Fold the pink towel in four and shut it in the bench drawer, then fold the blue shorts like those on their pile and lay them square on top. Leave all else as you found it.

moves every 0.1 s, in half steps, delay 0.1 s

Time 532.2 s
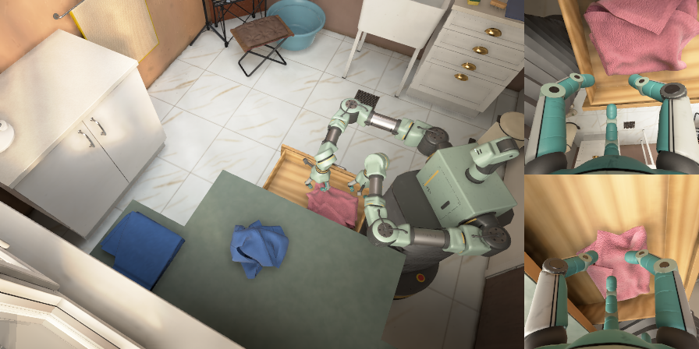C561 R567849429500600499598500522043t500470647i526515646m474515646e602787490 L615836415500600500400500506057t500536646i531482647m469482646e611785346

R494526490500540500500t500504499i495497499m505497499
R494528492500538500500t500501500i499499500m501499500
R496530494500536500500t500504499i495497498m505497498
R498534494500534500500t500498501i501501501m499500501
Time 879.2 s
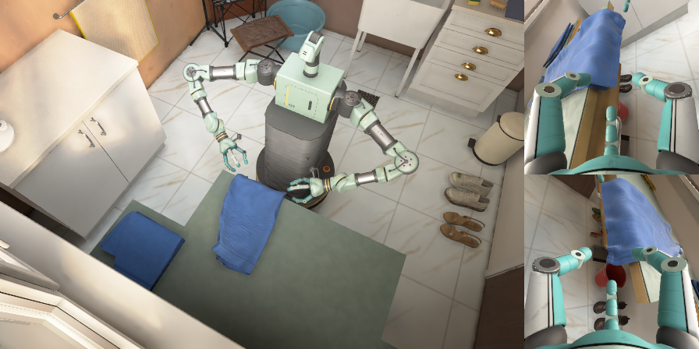C561 R472851458552536423425476438067t500458647i536521646m464521647e417796560 L538850422407536503511522597068t500542646i536479646m464479646e653793426

R506504495487488513500t500499500 L494504502490508503500
R506504495489490512500 L494502502491508502500
R503502497491492508500 L495502504494506502500
R502500499
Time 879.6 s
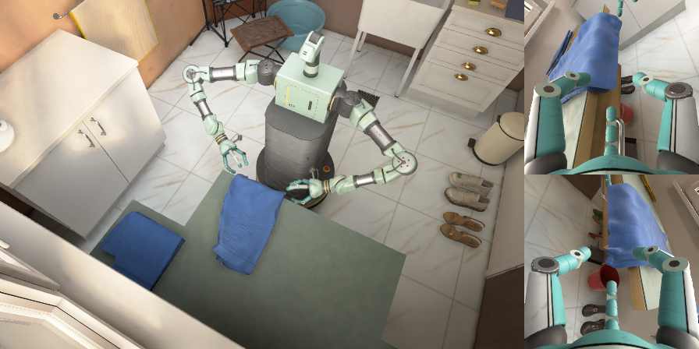C561 R473852457555535424431467435069t500457647i537521646m464521647e417797558 L537851422406535505515527595069t500543646i537479646m464478646e651792425

hold
hold
hold
R499498496500502497500 L500498500
R496496488501504494500 L497498500503498503500
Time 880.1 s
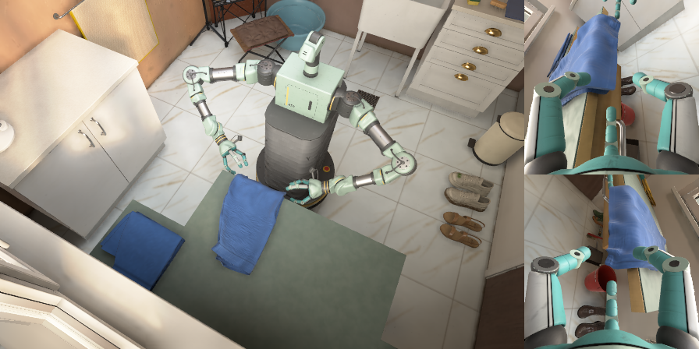C561 R473853457556534424433465435069t500457647i537521646m464521647e417797557 L537851422406534506516529594069t500543646i537479646m464478646e650792424

R493496482500506490500 L496498498504496505500
R494494479500506487500 L495498497505496506500t500499500i499500500m501501500
R492494478499508486500 L493498495506494508500i500500501m500500501
R494494477499508483500 L489498493506494508500e491512495
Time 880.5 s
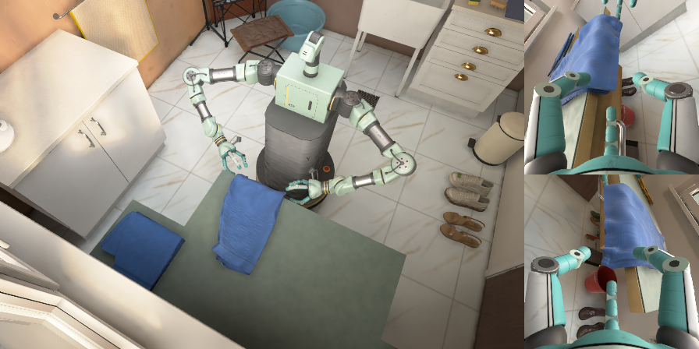C561 R472852454556531423429468437069t500457647i537521646m464521647e417799556 L536851421405532505514527595069t500542646i536479646m464479646e650794424

R497494477499508483500 L488500492508494509500
R499494477499508483500 L487498490508494509500t500499500i498501500m501501500
R503496482499508483500 L487498490506494508500i499500500
R510496484499508486500i499500500 L487498490506496508500i498501499m502501499
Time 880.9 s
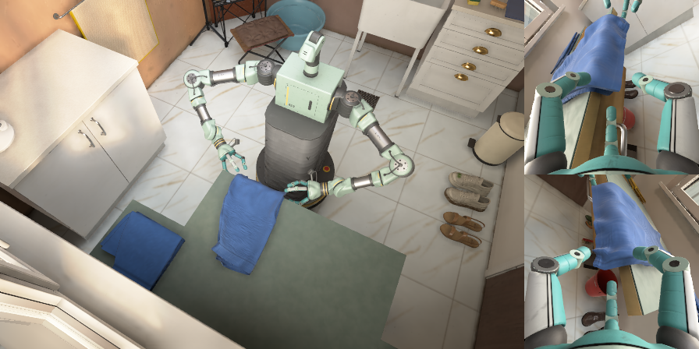C561 R471852450555526421425474439069t500457647i537521646m464521647e417802554 L534851420404528503510524596068t500542646i536479647m463478647e649796424

R522496482498506488500 L486496489504496507500i500500499m500501500
R535496479 L486496489505496506500
R544496475 L484494490504496505500i501500500
R549498475t500501500m501499500 L487496490
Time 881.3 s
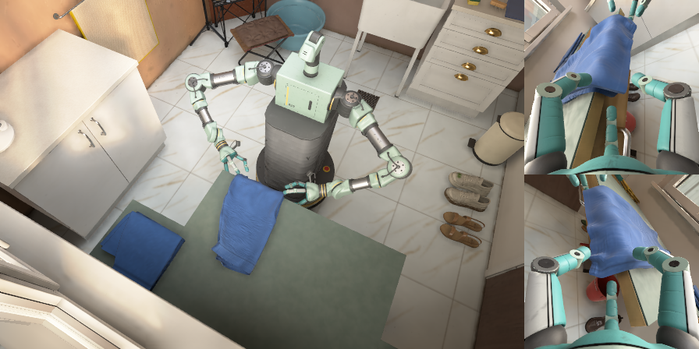C561 R475851446554522419421480442069t500457647i537521646m463521647e419809552 L531851418403523501507521597067t500541646i535479646m464480647e647798423

R545496479502500499500m501500500 L492496494503498503500
R537496485503500497500
R527490499506502492500t500504499i495497499m506497499
R522484508510502487500t500503500i497498500m502499500 L500496503
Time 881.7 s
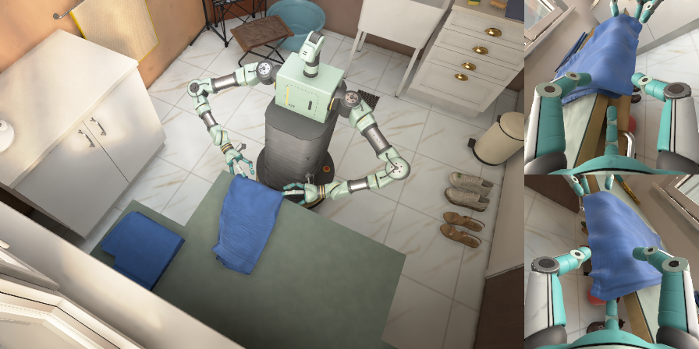C561 R481851443554522419421481442068t500458647i536521646m464521647e420815550 L530851416402522501505520598067t500541646i536480646m464480647e646799422

R518480516513502484500t500507499i492495499m508495498
R513478516515502483500t500502500i499499500m500499500
R509480514515502483500t500505499i494497499m507496499
R506480511515502483500t500499501i501500501m499500501
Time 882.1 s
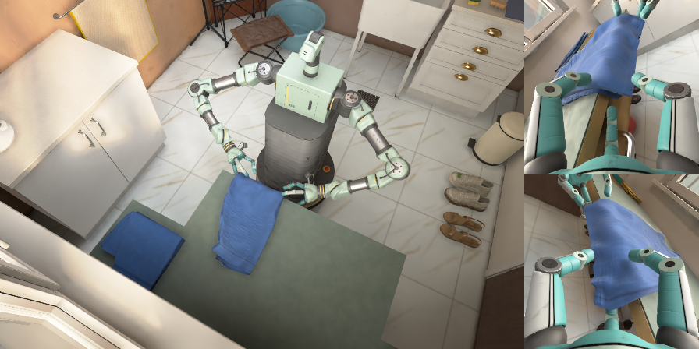C561 R484849445555523420419492442056t500463646i531518646m469518646e420814552 L530851416402522501505520598067t500541646i536480646m464480647e646799422

R502482509513502484500t500503500i496498500m504498500
R501482507513502484500t500499501i501501501m499501501
R501484507511502486500t500503499i496498499m504498499
R499484506510502487500t500500501i500500501m500500501
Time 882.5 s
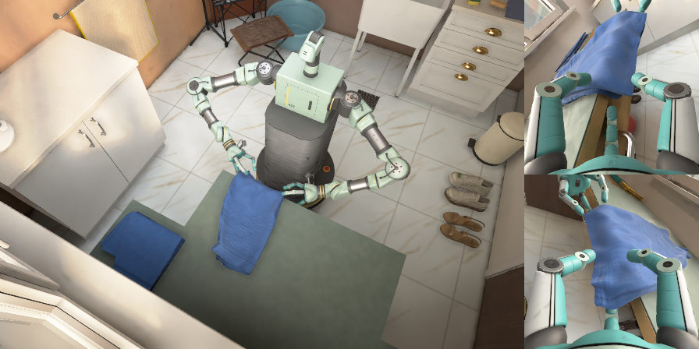C561 R484846446556524421418502443052t500465646i529517646m471516646e419811551 L530851416402522501505520598067t500541646i536480646m464480647e646799422

R499486506510500490500t500501500m499500500
R498488504508500491500
R498490504i501500500
R500494503
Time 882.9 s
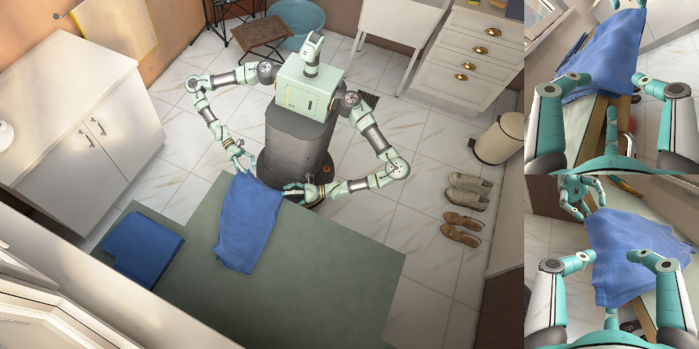C561 R484844446557525422418512444052t500466646i529517647m471517646e418805550 L530851416402522501505520598067t500541646i536480646m464480647e646799422

R501496502502500499500
hold
hold
hold
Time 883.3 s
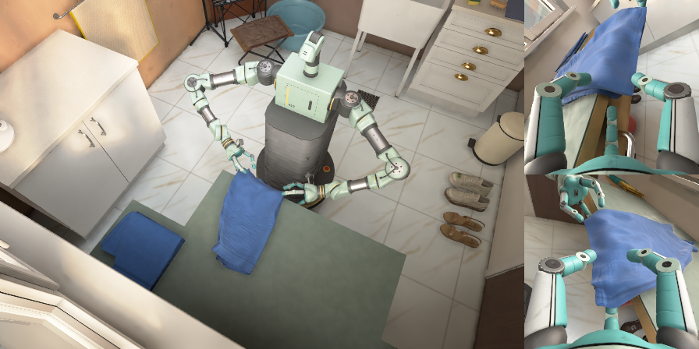C561 R484844446558525422418513444052t500466646i529517647m470517646e418804550 L530851416402522501505520598067t500541646i536480646m464480647e646799422

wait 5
R501500502t500502499i497498499m503499499
R500502503t500509497i488493496m512494496
Rt500504500i496498500m504498500
R498502501t500502501i497499501m502499501
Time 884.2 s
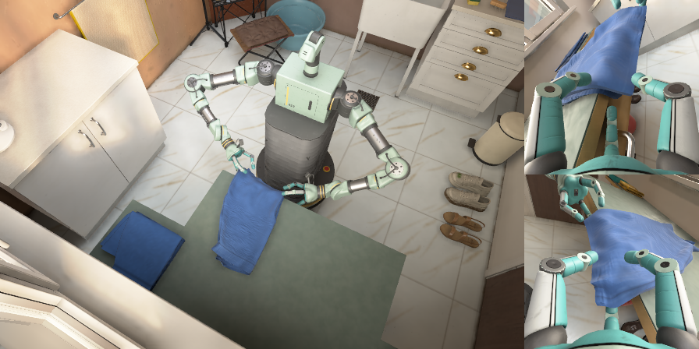C561 R483844446558525422418513444037t500472645i522513645m477513645e418804550 L530851416402522501505520598067t500541646i536480646m464480647e646799422

R498504501t500501502i500500502m500500502
R498504501t500503501i497498501m503498501
R498504501t500504500
R498504501t500504499i495497498m504497498
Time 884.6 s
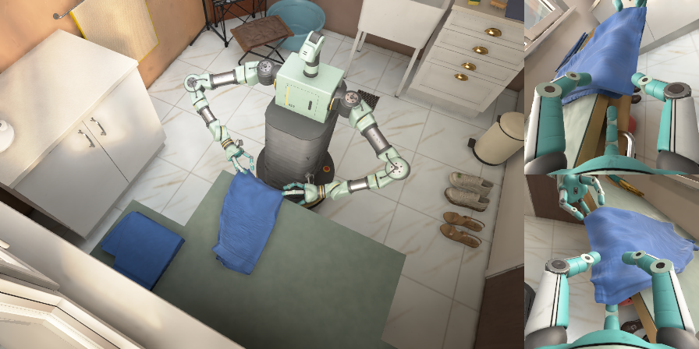C561 R483845446558525422418513444035t500474647i521512647m477513647e418803549 L530851416402522501505520598067t500541646i536480646m464480647e646799422

R498504501t500513495i484491492m516491492
R498504501t500504500i496498500m504498500
R498502501t500502501
R498502501t500499503i503502504m498501504
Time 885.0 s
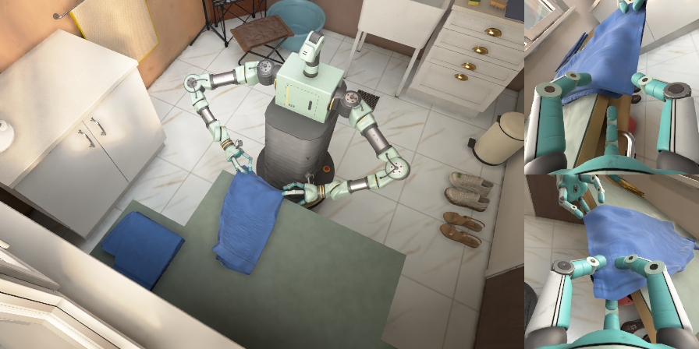C561 R482846446558525422418513444020t500480645i514508645m484509645e418803549 L530851416402522501505520598067t500541646i536480646m464480647e646799422

R498502501t500502501i499500501m502499501
R498504501t500504500i497498500m504498500
R498504501t500505500i496498500m504498500
R498504501t500505500i496498500m504498500
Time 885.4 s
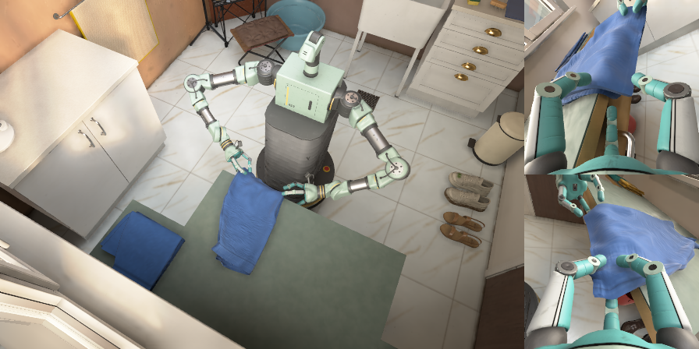C561 R482847446558525422418513444017t500483646i514508646m486508646e418803549 L530851416402522501505520598067t500541646i536480646m464480647e646799422

R498504501t500504500i496498500m504498500
R498504501t500505500i496497500m505497500
R498504501t500505500i496497500m505497500
R497502503t500505500i495497500m505497500
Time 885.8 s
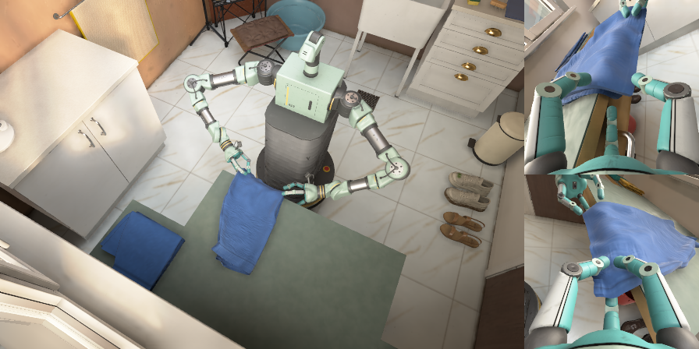C561 R481848446558525422418513444008t500488647i510506647m489506647e418803548 L530851416402522501505520598067t500541646i536480646m464480647e646799422

R498502501t500506500i494497499m506497499
Rt500506500i493497499m507496499
Rt500508499i492496498m504498498
Rt500511494i487493492m514492492
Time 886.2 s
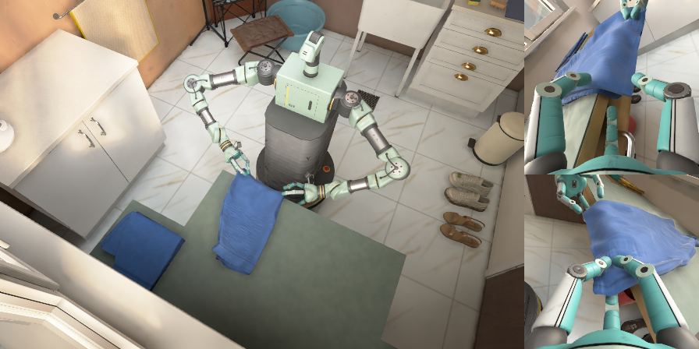C561 R481849446558525422418513444005t500491649i509505649m490506649e418803548 L530851416402522501505520598067t500541646i536480646m464480647e646799422

Rt500523486i472484479m528483479
Rt500531477i463478465m539477465
Rt500532477i462478463m540476463
Rt500531477
hold
Ri463482465
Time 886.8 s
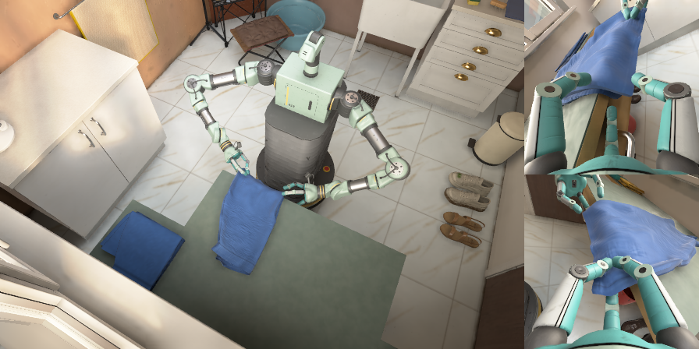C561 R481849446558525422418513444000t500495647i507500647m491507649e418803548 L530851416402522501505520598067t500541646i536480646m464480647e646799422

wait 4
R502496506502502499500
R502494509503502497500
R503492513505502493500
R503490516506502492500
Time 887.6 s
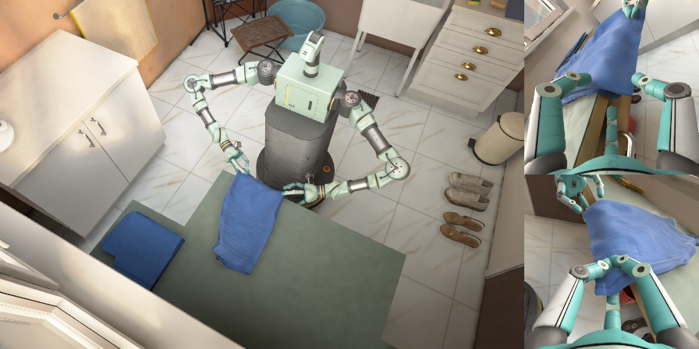C561 R481849447557525422418514444000t500495647i508499647m493508648e418803549 L530851416402522501505520598067t500541646i536480646m464480647e646799422

R504490520508504491500
R503488523510504490500
R505488525510504490500
R505488525511504488500
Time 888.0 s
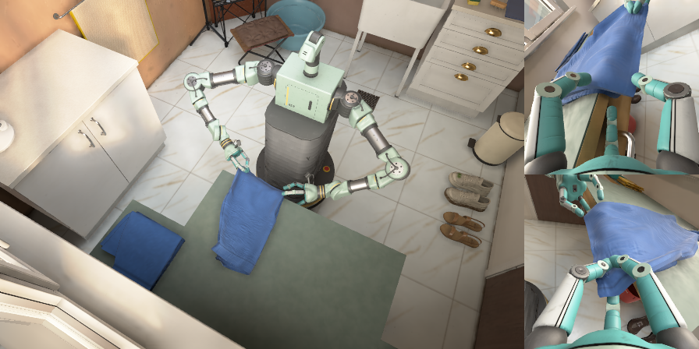C561 R481847450557526422418521447000t500495647i508499647m493508648e417802552 L530851416402522501505520598067t500541646i536480646m464480647e646799422

R505488525510504487500
R503488523508504488500
R503488523510504490500
R504490520508502491500
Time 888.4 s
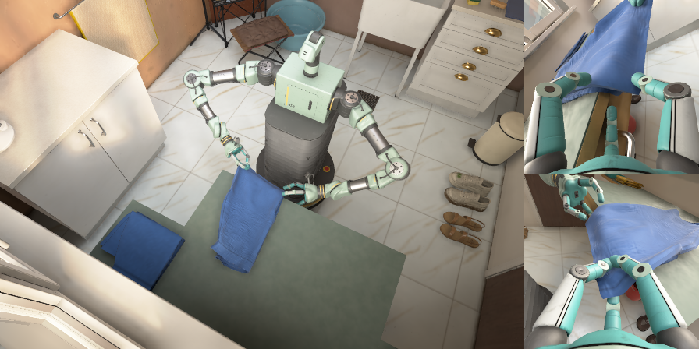C561 R481846453557526422418529450000t500495647i508499647m493508648e417801554 L530851416402522501505520598067t500541646i536480646m464480647e646799422

R502492519506502492500
R503492516505502493500
hold
R504494507
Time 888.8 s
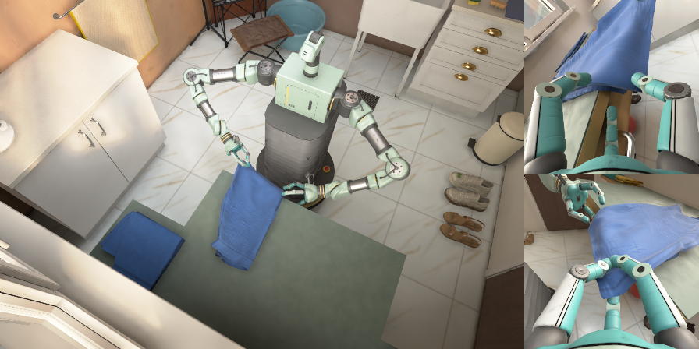C561 R482845455557527423419535452000t500495647i508499647m493508648e417799557 L530851416402522501505520598067t500541646i536480646m464480647e646799422

hold
hold
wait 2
L495496504
L489496509t500501500i501499500m500499500
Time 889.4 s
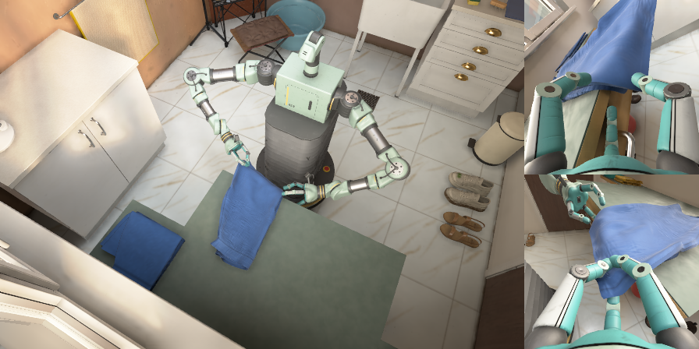C561 R482845456557527422419535453000t500495647i508499647m493508648e417799557 L530851416402522501505520598067t500541646i536480646m464480647e646799422

L483496511
L480496514t500502500m499499500
L476494515
L474494516
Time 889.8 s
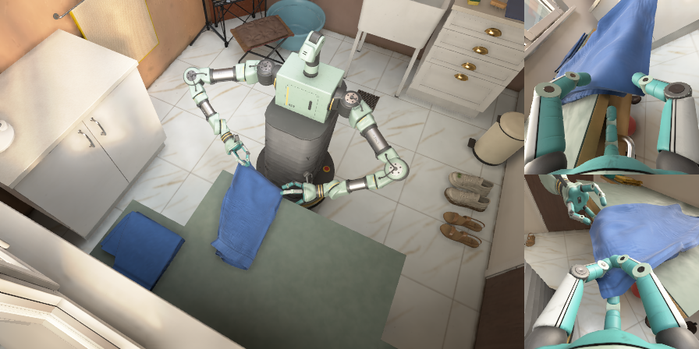C561 R482845456557527422419535453000t500495647i508499647m493508648e417799557 L527851418402522501505520598069t500542646i537479646m464479647e644801422

L471496518
L467496519
L465498521
L466496522t500499500i499501500m502501499
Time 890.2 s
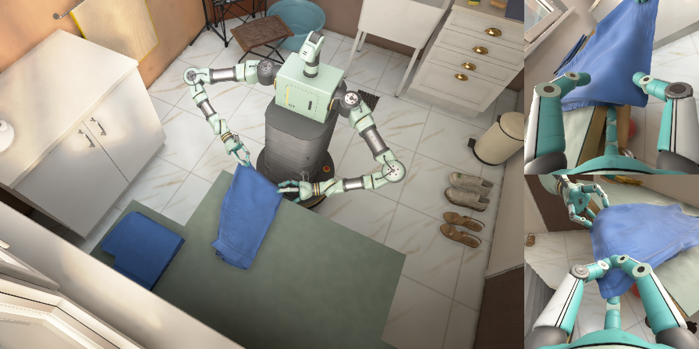C561 R482845456557527423419535453000t500495647i508499647m493508648e417799557 L522850420402522501505520598069t500543646i537479646m463479647e642805421

L476496522503500500500i500500501m501500500
L487494519507500499500t500500501
L496492521514498499500t500496499i495503499m505503499
L505488522519498498500t500497500i498501500m502501500
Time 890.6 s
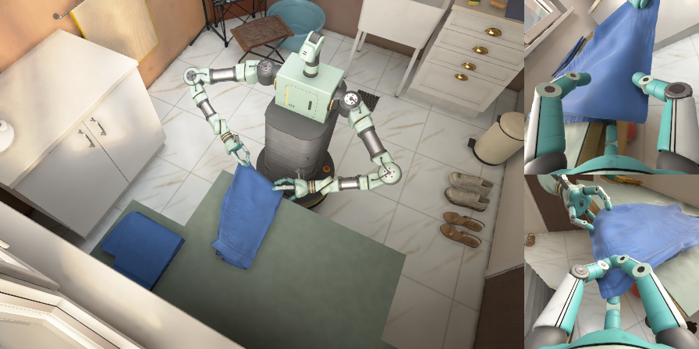C561 R482845456557527423419535453000t500495647i508499647m493508648e417799557 L519850423402522501505518598069t500542647i537479647m464479647e639806420

L508484522520498496500t500494499i492504499m507505499
L508482516519498498500t500498500i499500500m500500501
L506484513519498498500t500496499i495503499m505503499
L507484512519498498500t500500501i500501500m500500501
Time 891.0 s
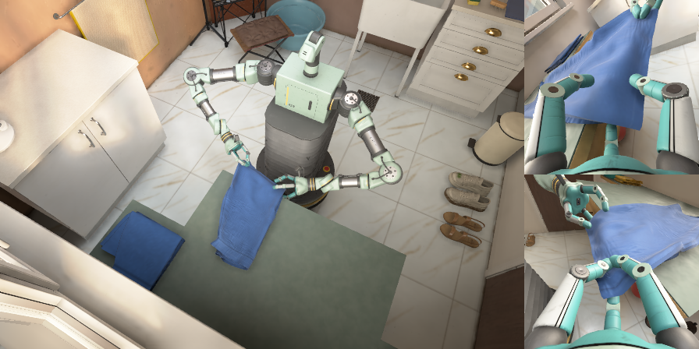C561 R482845456557527423419535453000t500495647i508499647m493508648e417799557 L519848426403523502504508600057t500537646i531482646m469482646e640804420

L508484509519498498500i501500500m499500500
L508484506519498498500t500501501i501500501m499500501
L507484505517498499500t500499500
L507484505517498499500i500500501
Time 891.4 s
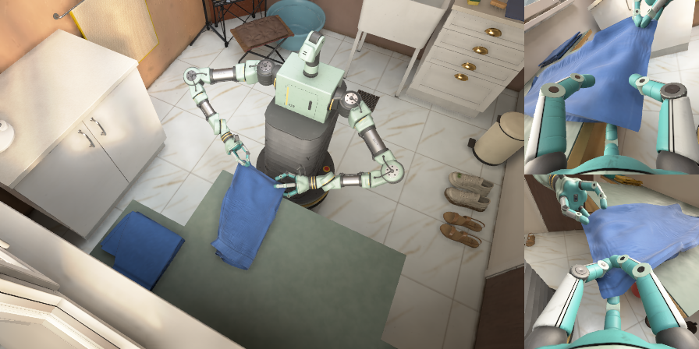C561 R482845456557527423419535453000t500495647i508499647m493508648e417799557 L521846427403524504503496600058t500537647i531482646m468482647e642803421

L508484504516498497500t500495499i495503499m506503499
L507484502514498499500t500497500i498501500m502501500
L508486501513498500500t500495499i494503498m507504498
L506488501510498500500t500500501i501499500m499500500
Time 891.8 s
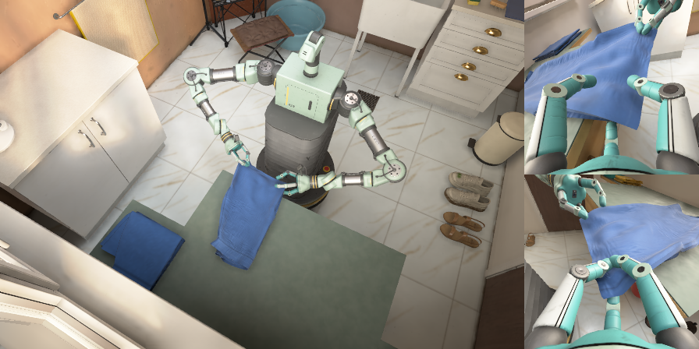C561 R482845456557527423419535453000t500495647i508499647m493508648e417799557 L522844427403525505502487599051t500534646i529484646m471484647e644803422

L506492501507500499500t500501500m499499500
hold
hold
hold
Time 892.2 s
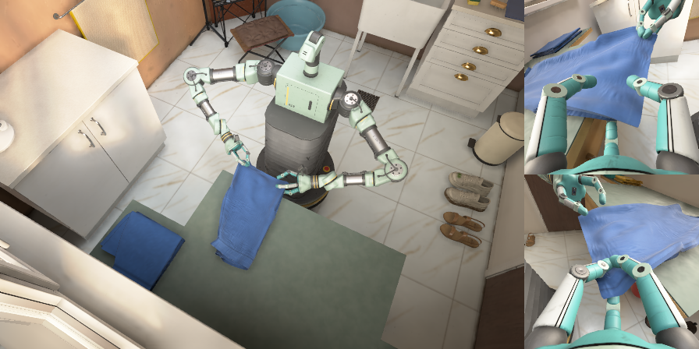C561 R482845456557527423419535453000t500495647i508499647m493508648e417799557 L522843427403525506502483599052t500534646i529483646m471483646e646804423

L500496503
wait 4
L501498502503498500500m501501500
L503498500504498499500t500494499i492504498m508505498
L504500499507498499500t500497500i498501500m503502500
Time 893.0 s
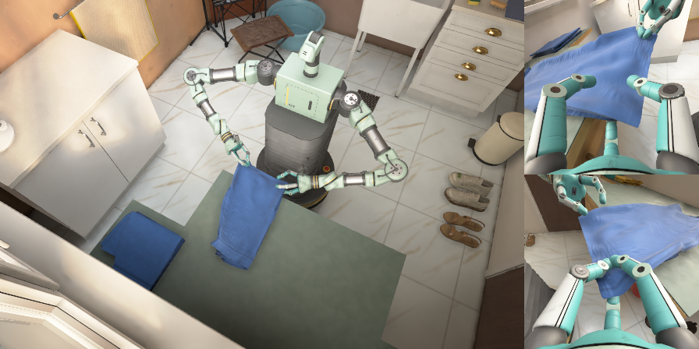C561 R482845456557527423419535453000t500495647i508499647m493508648e417799557 L522843427403525506502483599052t500534646i530483646m471483647e646804423

L505500496507498499500t500496500i497502500m504502500
L505502496507498499500t500497501i498501501m502501501
L505500496507498499500t500496501m504502501
L504500499506498498500t500496500i497502500m504502500
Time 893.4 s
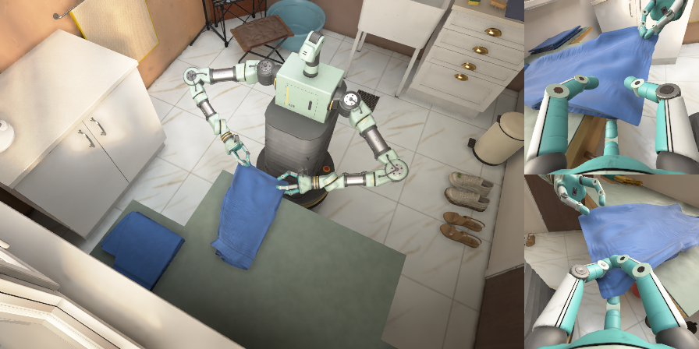C561 R482845456557527423419535453000t500495647i508499647m493508648e417799557 L523844426403525506500479598042t500529646i526485646m475486646e647806424

L504500499506498498500t500494500i496502501m505503500
L504502499506498498500t500494500
L504502499507498499500t500495500i496502500m505503500
L504502499507498499500t500496500i495503500
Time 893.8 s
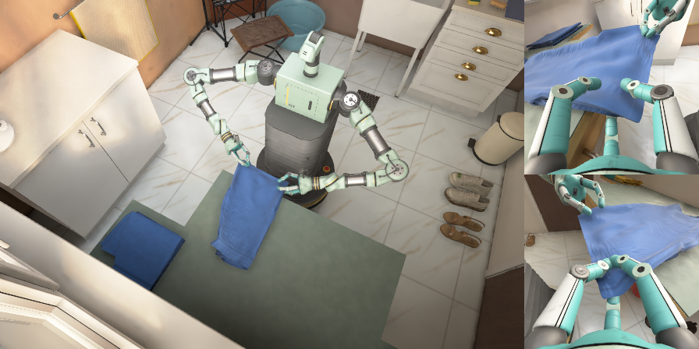C561 R482845456557527423419535453000t500495647i508499647m493508648e417799557 L524844425404526506499476597032t500523647i522487647m480488647e647807425

L504500499507498499500t500496499i494504498m505503498
L504502499507498499500t500487494i483510491m516509491
L502502499507498499500t500495500i496503500m505503500
L502504499507498499500i499500502
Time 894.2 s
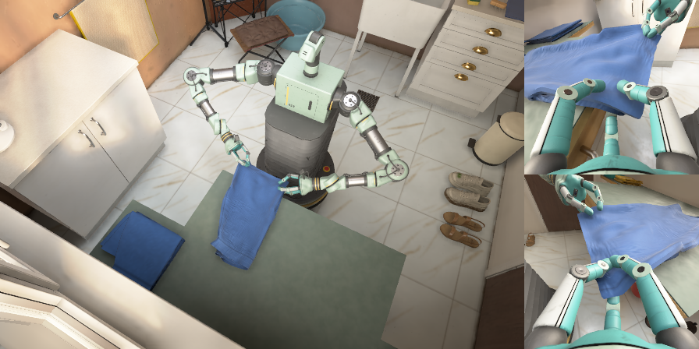C561 R482845456557527423419535453000t500495647i508499647m493508648e417799557 L524845424404526506498471596009t500513644i511494643m490494643e649810426

L503504500507498499500t500500503i502499504m495497503
L503504500507498499500t500497501i498501501
L503504500507498499500t500495500i496502500m497498500
L503504500507498499500t500494500i495503500
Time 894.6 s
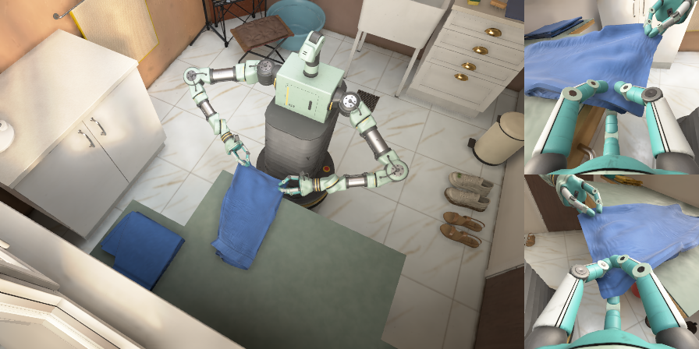C561 R482845456557527423419535453000t500495647i508499647m493508648e417799557 L525846424404526506497467594013t500512647i512493647m485492647e649812427

L501504502506498498500t500494500i495502500
Lt500494500i495503500
Lt500494500i495503500
Lt500494499i494504499
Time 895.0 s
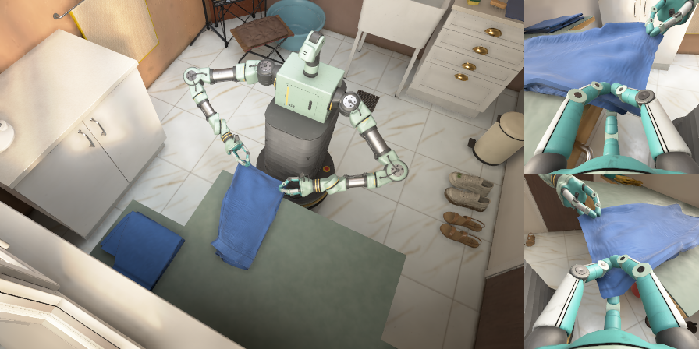C561 R482845456557527423419535453000t500495647i508499647m493508648e417799557 L525847424404527506495464593007t500506647i508495647m484491647e649812427

Li493504499
Lt500490495i488508493m510506496
Lt500479487i475516480m523514486
L501498502t500470478i465522465m534519474
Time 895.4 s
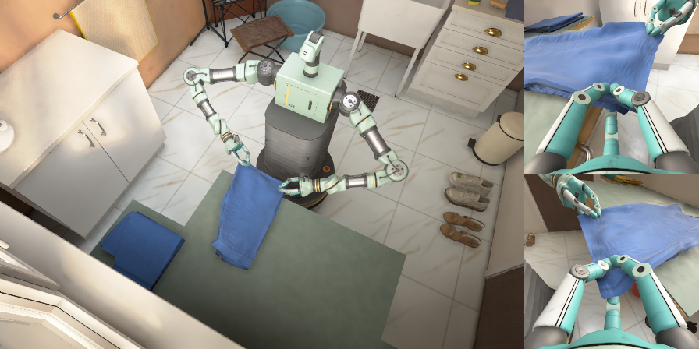C561 R482845456557527423419535453000t500495647i508499647m493508648e417799557 L525847424404527506495464593004t500504648i506495649m485491647e649812427

Lt500469476i464523462m534520471
Lm533520472
hold
hold
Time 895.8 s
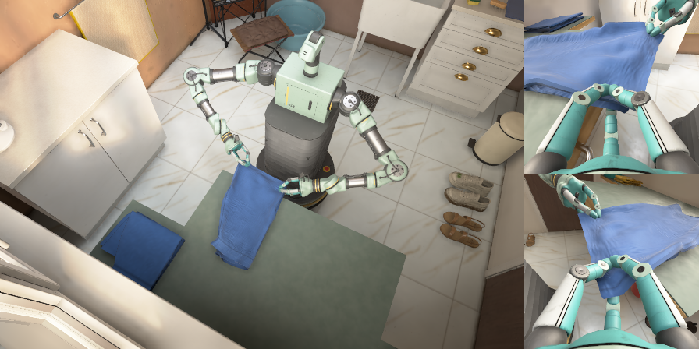C561 R482845456557527423419535453000t500495647i508499647m493508648e417799557 L525848424404527506495464593001t500502647i504494648m487492646e649812427

hold
hold
hold
L503496503
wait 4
R501494502505502496500 L501492502507500499500
R500490500510502490500 L501486502514498499500
R499482498516504485500 L500480500522496498500
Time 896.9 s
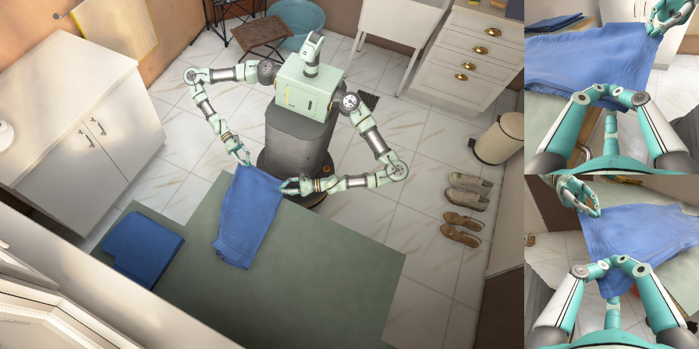C561 R482845456557527423419537453000t500495647i508499647m493508648e417799557 L525847424404527506495463593001t500502647i504494648m487492646e649812427

R499474498518504480500 L500476500526494497500
R499466496521506478500 L499472498529494494500
R499462496524506475500 L500468497533494493500
R498458494527508473500 L500464497538494492500
